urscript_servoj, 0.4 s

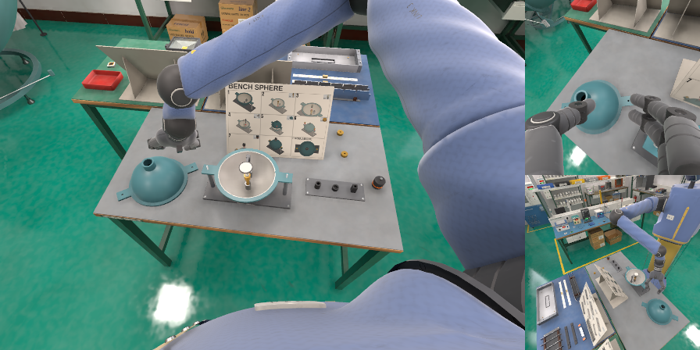R joints 94 15 -114 111 -53 -38 -95, 752 136 226, 53 25 -81, 13 -97 -21, 56, tips 0 -40 176, 15 39 178, -15 39 178. Torso joints 867. Head -13 55. Camera 128 -21 872, 55 -13 -82, -23 -97 0
servoj([1.6461, 0.2590, -1.9833, 1.9428, -0.9174, -0.6555, -1.6529])
rq_move(161)
set_thumb([0.000, -0.040, 0.176])
set_index([0.015, 0.039, 0.178])
set_middle([-0.015, 0.039, 0.178])
set_torso([0.867])
set_head([-0.2329, 0.9614])

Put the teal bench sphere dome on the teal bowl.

servoj([1.6534, 0.0734, -1.9334, 1.6580, -1.0533, -0.2786, -1.7521])
set_torso([0.866])
